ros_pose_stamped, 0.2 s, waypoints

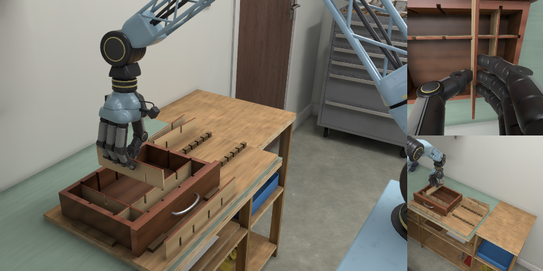R 753 92 169, -5 12 -99, 1 99 12, 0, tips 0 -14 175, 30 9 178, 0 9 178, -30 10 178. Base. Camera 60 725 700, 52 -73 -45, -81 -59 1
pose: {position: {x: 0.7535, y: 0.0924, z: 0.1686}, orientation: {x: -0.002, y: -0.998, z: -0.058, w: 0.023}}
gripper: {position: 0.0003}
thumb: {thumb_x: 0.0000, thumb_y: -0.0144, thumb_z: 0.1752}
index: {index_x: 0.0303, index_y: 0.0087, index_z: 0.1777}
middle: {middle_x: 0.0000, middle_y: 0.0092, middle_z: 0.1779}
ring: {ring_x: -0.0303, ring_y: 0.0100, ring_z: 0.1775}
base: {forward: 0.0000, left: 0.0000, turn_left: 0.000}

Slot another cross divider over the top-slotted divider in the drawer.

pose: {position: {x: 0.7543, y: 0.1004, z: 0.1562}, orientation: {x: 0.024, y: -0.997, z: -0.062, w: 0.026}}
gripper: {position: 0.0000}
thumb: {thumb_x: 0.0000, thumb_y: 0.0034, thumb_z: 0.1666}
index: {index_x: 0.0303, index_y: -0.0010, index_z: 0.1737}
middle: {middle_x: 0.0000, middle_y: -0.0011, middle_z: 0.1738}
ring: {ring_x: -0.0303, ring_y: 0.0020, ring_z: 0.1740}
base: {forward: -0.0004, left: 0.0000, turn_left: 0.000}
